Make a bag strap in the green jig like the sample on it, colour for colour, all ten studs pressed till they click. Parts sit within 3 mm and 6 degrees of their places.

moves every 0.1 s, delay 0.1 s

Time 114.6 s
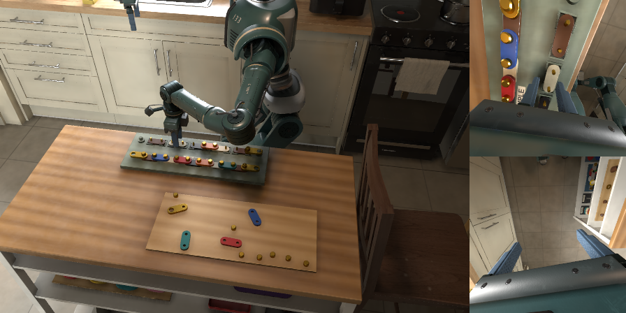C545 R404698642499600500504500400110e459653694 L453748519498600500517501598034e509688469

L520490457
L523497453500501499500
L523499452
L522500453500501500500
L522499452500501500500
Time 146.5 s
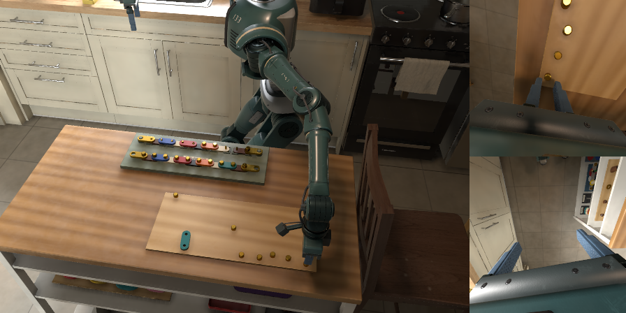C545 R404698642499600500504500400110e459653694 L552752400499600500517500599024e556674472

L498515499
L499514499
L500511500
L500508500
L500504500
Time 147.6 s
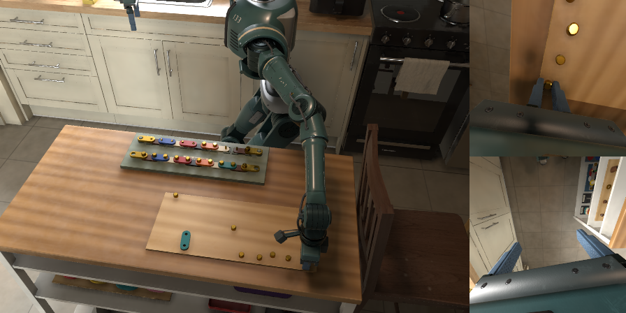C545 R404698642499600500504500400110e459653694 L551760400499600500517500599015e554679471

hold
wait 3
L500494500
L499486501
L496476507e515479507
L489469515e523469513
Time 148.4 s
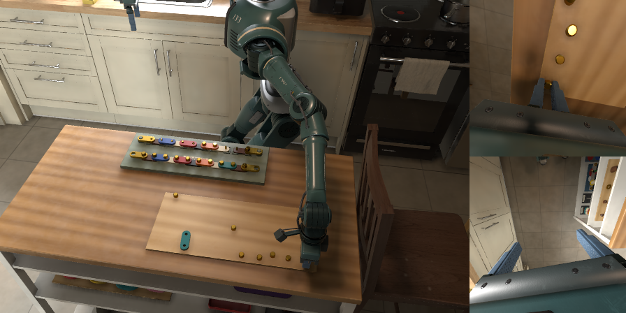C545 R404698642499600500504500400110e459653694 L551756400499600500517500599015e557675472

L480472527e526463517
L472481538e524464519
L468491544e519469518
L466498546e514476516
L466501547e510480513
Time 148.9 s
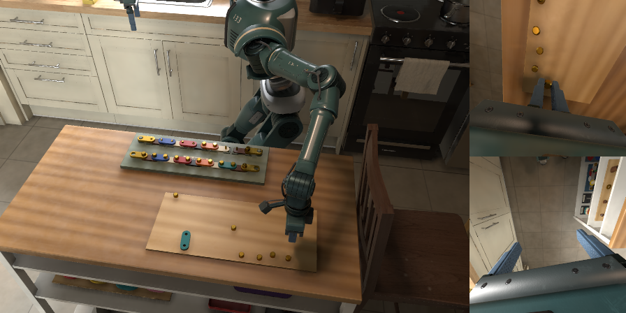C545 R404698642499600500504500400110e459653694 L540745415500600499517501599015e566660479

L466502548501500501500
L466502548
L465501548
L465501548
L466501547e494491501
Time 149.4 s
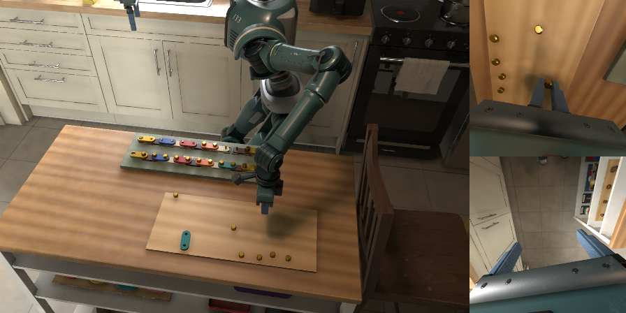C545 R404698642499600500504500400110e459653694 L520745443499600499517501599015e568648485

L466501547e494494499
L466500547
L465500548
L465501547
L465501547
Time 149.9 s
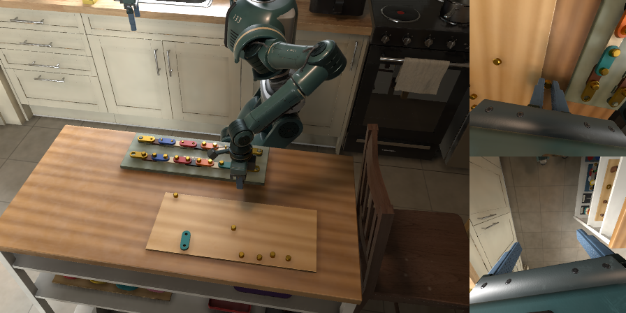C545 R404698642499600500504500400110e459653694 L503745468499600500517500599015e561646482

L466501547e480514483
L466501547
L465500547500500501500
L466500547
L466501548
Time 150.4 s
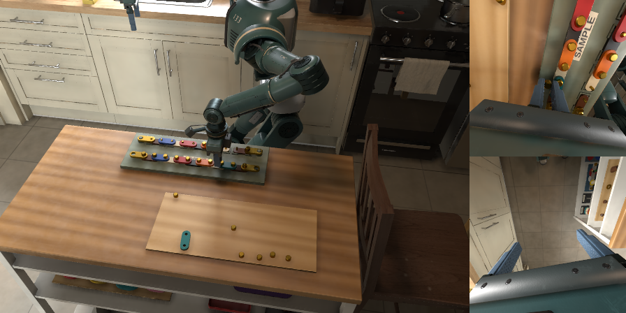C545 R404698642499600500504500400110e459653694 L485745493499600500518501598015e546656472

L466501547
L466501546
L469502542
L474504536
L484507523
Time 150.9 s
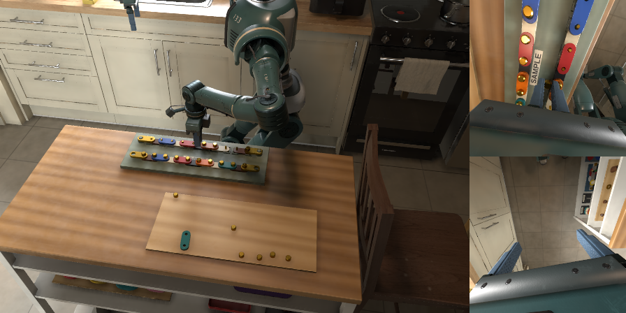C545 R404698642499600500504500400110e459653694 L468746517499600500517501598015e521682466

L494510510
L499508502
L500504500
hold
hold
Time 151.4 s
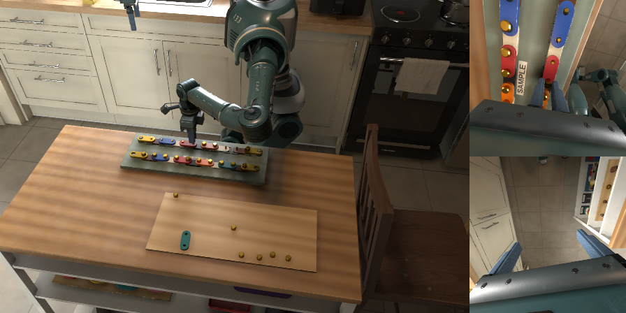C545 R404698642499600500504500400110e459653694 L465749521498600500517501598015e518686467

hold
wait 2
L500503500
L501505500
L501506500
L500505500
